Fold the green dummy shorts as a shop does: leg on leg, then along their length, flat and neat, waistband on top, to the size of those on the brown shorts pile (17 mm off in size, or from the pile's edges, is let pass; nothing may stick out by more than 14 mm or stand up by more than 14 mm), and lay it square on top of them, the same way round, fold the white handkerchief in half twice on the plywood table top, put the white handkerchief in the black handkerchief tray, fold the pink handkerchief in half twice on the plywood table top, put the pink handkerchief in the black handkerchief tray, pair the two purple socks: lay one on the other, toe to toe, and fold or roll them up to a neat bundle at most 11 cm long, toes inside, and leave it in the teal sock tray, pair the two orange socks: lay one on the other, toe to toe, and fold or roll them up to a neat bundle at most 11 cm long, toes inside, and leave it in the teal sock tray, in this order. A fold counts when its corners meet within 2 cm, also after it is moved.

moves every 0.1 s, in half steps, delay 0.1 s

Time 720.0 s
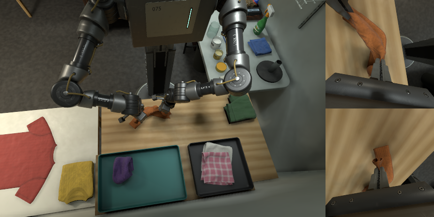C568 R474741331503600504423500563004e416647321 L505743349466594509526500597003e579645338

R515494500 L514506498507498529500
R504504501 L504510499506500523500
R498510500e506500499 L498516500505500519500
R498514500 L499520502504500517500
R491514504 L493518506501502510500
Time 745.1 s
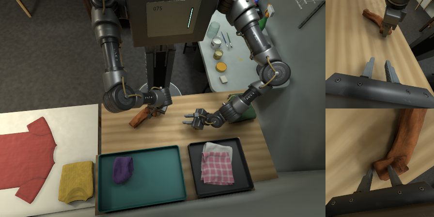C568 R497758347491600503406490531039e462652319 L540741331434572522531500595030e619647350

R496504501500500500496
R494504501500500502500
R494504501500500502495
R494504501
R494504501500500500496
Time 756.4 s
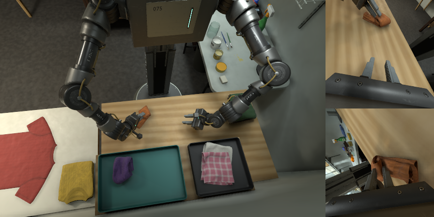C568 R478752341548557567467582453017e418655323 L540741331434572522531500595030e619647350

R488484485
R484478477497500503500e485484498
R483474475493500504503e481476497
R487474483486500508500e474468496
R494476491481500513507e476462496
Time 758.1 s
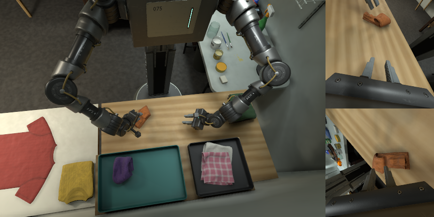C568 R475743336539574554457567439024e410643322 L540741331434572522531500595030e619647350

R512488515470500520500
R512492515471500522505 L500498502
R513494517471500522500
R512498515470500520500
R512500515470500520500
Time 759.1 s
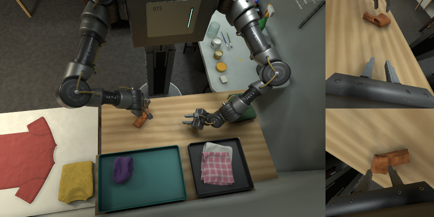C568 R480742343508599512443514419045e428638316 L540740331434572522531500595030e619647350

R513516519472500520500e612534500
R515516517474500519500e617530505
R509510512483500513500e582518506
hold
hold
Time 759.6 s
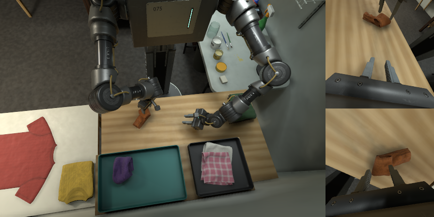C568 R484745347493599490443488419050e453645316 L540740331434572522531500595030e619647350

hold
hold
hold
hold
R502498500
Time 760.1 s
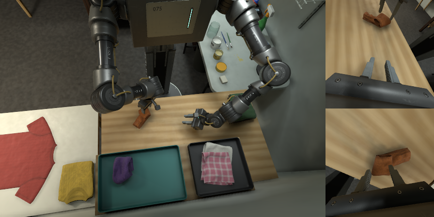C568 R483745347493599490443487419050e453645316 L540740331434572522531500595030e619647350

hold
hold
hold
hold
R502520508500500500503
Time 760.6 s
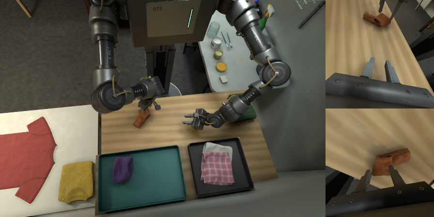C568 R484745347492599490443487419050e454644316 L540740331434572522531500595030e619647350

R503538514
R501546512
R501540504
R500536502
R500530500e486532510
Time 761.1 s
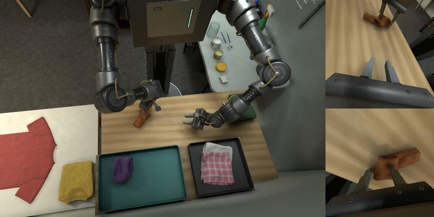C568 R484754349492599490443487419053e454652318 L540740331434572522531500595030e619647350

R500522502e480532509
R500514500e481524507
Re489514505
R500508500502500500495
R498506499502500500500
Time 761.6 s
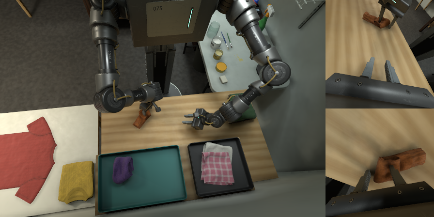C568 R484757349492599489443487419054e451657320 L540740331434572522531500595030e619647350

R497506497500500500491
R497506497
R498506499500500500496
R497506497 L500500500
R498506499500500500495
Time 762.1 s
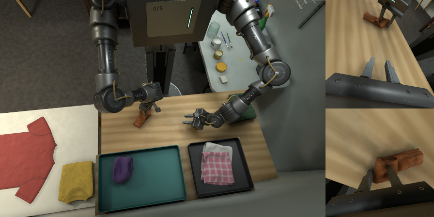C568 R484757348491599488443485419041e451657320 L540740331434572522531500595030e619647350

R497506497
R498506499500500500496
R497506497
R498506499500500500495
R497506497
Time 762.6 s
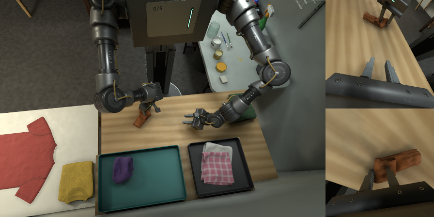C568 R483757347490599487443484420029e452657320 L540740331434572522531500595030e619647350

R497506497502500500495
R497506495
R497506497502500500495
R495506495
R497508497502500500495
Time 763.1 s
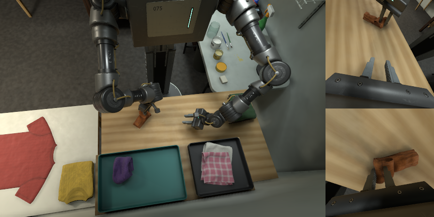C568 R482757346490599487443483420021e451657319 L540740331434572522531500595030e619647350

R497506495
R497506497500500498495
R497506495
R497506495500500500493
R494506493502500500493
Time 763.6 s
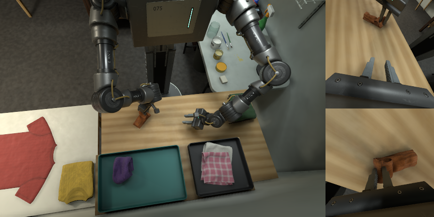C568 R482757346491599487443484419010e449656319 L540740331434572522531500595030e619647350

R494506491502500500495
R494506491500500500495
hold
hold
hold
R498500499507500496500
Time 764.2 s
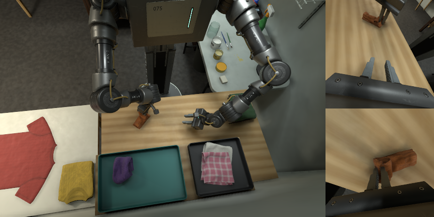C568 R481756345491599487443484419009e448656319 L540740331434572522531500595030e619647350

R500494498514500490500
R500490498519500487500
R500488500521500484500
R500486500523500484500
R500484500523500484500
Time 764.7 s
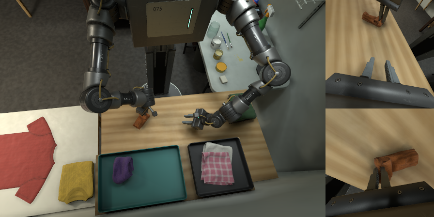C568 R481755345498600498442497418008e437653318 L540740331434572522531500595030e619647350

R499486496525500483500
R499486494524500481500
R497486495526502481500
R497488495526500481500
R497490495527500483500
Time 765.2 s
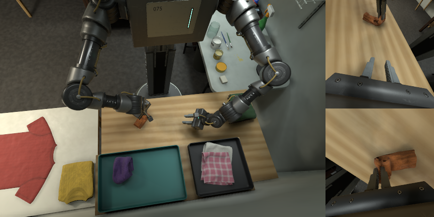C568 R481751344513597519444523420008e421650320 L540740331434572522531500595030e619647350

R497490495527500483500
R496488493528500480500
R496488491527500478500
R494492491528500480500
R494494491526500481500
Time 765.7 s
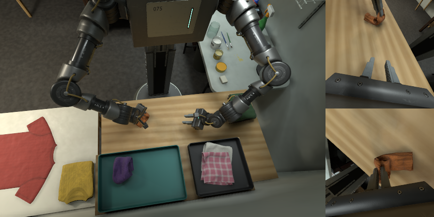C568 R479748342528587540450549429008e411649323 L540740331434572522531500595030e619647350

R494494491525500483500
R494494491525502483500
R495496489523502484500
R493498489521500484500
R493498489521500484500
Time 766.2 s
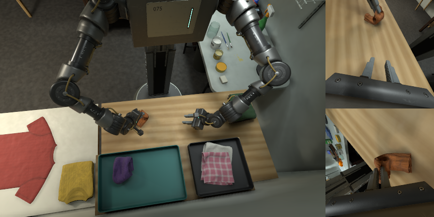C568 R478747339541571557459570442008e410652325 L540740331434572522531500595030e619647350

R493500489521500486500
R496500493514500492500
hold
hold
hold
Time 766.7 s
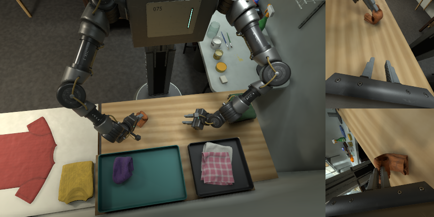C568 R477747337547559566466581452008e414655324 L540740331434572522531500595030e619647350

hold
hold
hold
R497502495505500497500
R493502489511500493500
R492504486512500491500
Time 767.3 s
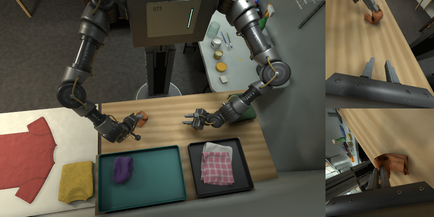C568 R476747337547558566466581453008e415655324 L540740331434572522531500595030e619647350

R492504486512500491500
R494504485509500494500
R494506485507500496500
R495506487505500497500
R493506487
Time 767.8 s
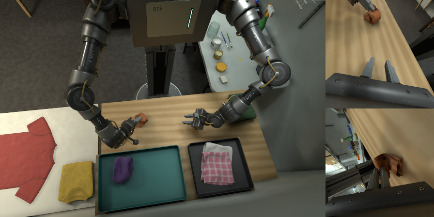C568 R475748333551549571471587460008e422658323 L540740331434572522531500595030e619647350

R493506489
R495508489498500500500
R496508491496500501500
R496508493495500503500
R497508495495500503500
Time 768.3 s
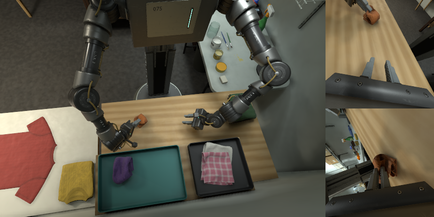C568 R473750330551549571472587460008e425660323 L540740331434572522531500595030e619647350

R497508495495500503500
R497508497495500503500
R497506497495500503500
R500504498497500503500
hold
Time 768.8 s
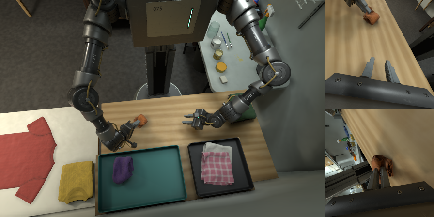C568 R472752329549554568469584456008e424659323 L540740331434572522531500595030e619647350

R500500500
hold
hold
hold
hold
R498500500
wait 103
R500498502500500500512
R500496502
R500496502
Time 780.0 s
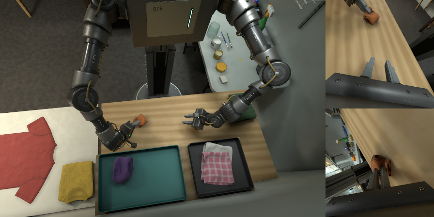C568 R472752329549555568468584455008e424659323 L540740331434572522531500595030e619647350

R500496502500500498500
R503496503
R500496502498502499500
R497492495497506497500
R490488486497512495500
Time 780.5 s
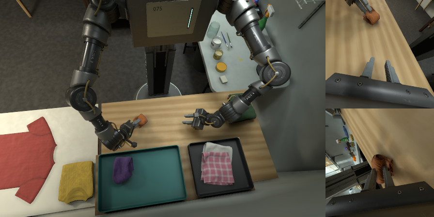C568 R472751329550555567469584455020e422658323 L540740331434572522531500595030e619647350

R488486485495514495500
R490486486495514497500
R491486488496514499500
R493488489498514500503
R494488493495518505500
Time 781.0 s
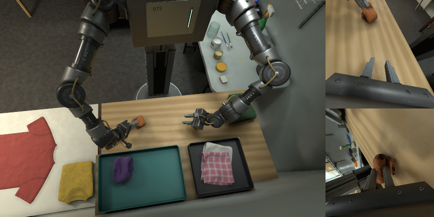C568 R470748326558556559466583455020e412657326 L540740331434572522531500595030e619647350

R498486499494520510504
R499484502493524514500
R499486502493524514500
R499486502493524514500
R500486502493522512500
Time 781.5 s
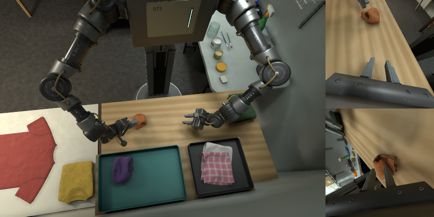C568 R469744325562564546451577459024e398654332 L540740331434572522531500595030e619647350

R500490502496514507503
hold
hold
R500500500500500500500
hold
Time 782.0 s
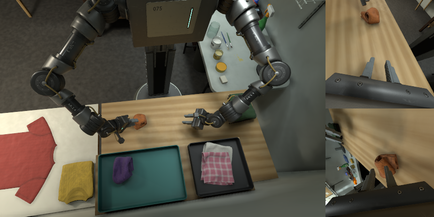C568 R469743326563568537443573462027e391653336 L540740331434572522531500595030e619647350

hold
hold
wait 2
R502498501500514508506
R503496503503526518512
R503494505502532524500
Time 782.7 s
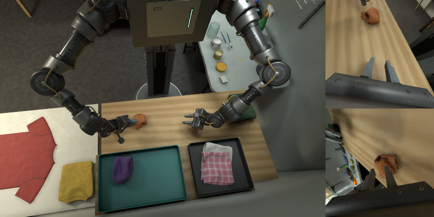C568 R469742326563570535440572464027e391652336 L540741331434572522531500595030e619647350

R503494503502534524512
R505494503502534524500
R503494503502534522506e492490502
R503496503502532522500
R503498503502532522506
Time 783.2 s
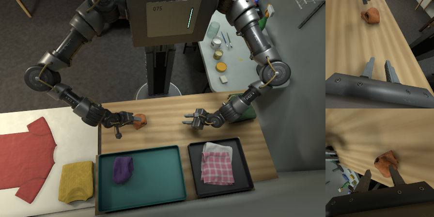C568 R470741327555581520420558486051e386651339 L540740331434572522531500595030e619647350

R505498505502532524500
R505498505502534524506
R505498503502534522500
R503498503501532520504
R505500503501532518500
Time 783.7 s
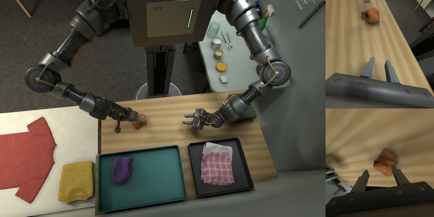C568 R471741328541591507409540512063e389650337 L540740331434572522531500595030e619647350

R503502505501532518505
R503502505501532518500
R503502505501530518505
R505502505501530518500
R505502503501532518505
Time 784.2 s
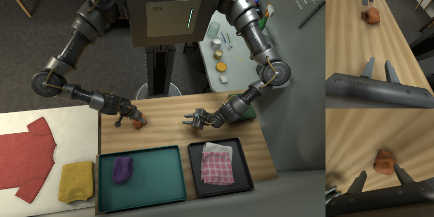C568 R472741329527596498411526538077e396651332 L540740331434572522531500595030e619647350

R505502503501532518500
R503504503501532518504e558496469
R503504505501532518500
R503506505501532518505
R505506505501532518500e569492472
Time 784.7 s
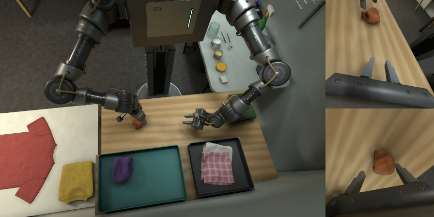C568 R473742329511599494422512561086e409651325 L540740331434572522531500595030e619647350

R505506505501532518505e575484470
R505506505501532518500e577476470
R503506505500530516500e573480477
R502504501501520510500
hold
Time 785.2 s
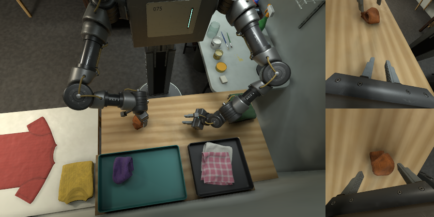C568 R474743331494600494440501580096e427648318 L540741331434572522531500595030e619647350

hold
hold
R499520511
R501542518
R502554516
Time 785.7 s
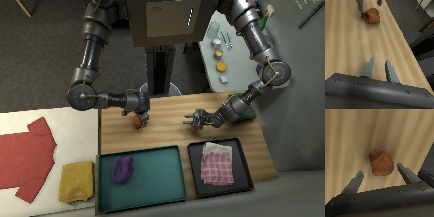C568 R474745331492600494443500582096e429648318 L540740331434572522531500595030e619647350

R501550506500500500497e511530510
R500542500
R500530498
R500518500
hold
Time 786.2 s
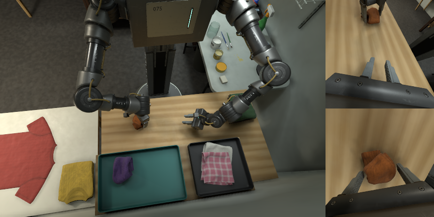C568 R474756333491599495443499582093e430656320 L540740331434572522531500595030e619647350

hold
R500498500500500500493
hold
R502500500
hold
hold
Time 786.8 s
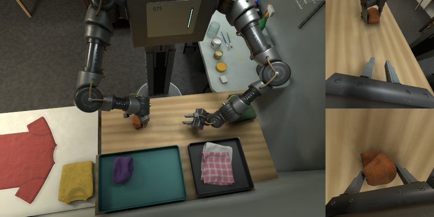C568 R474757333491599495443500582086e430657321 L540740331434572522531500595030e619647350

R500500500500500500493
hold
R500500498500500500493
R501500498
R503498497500500500494
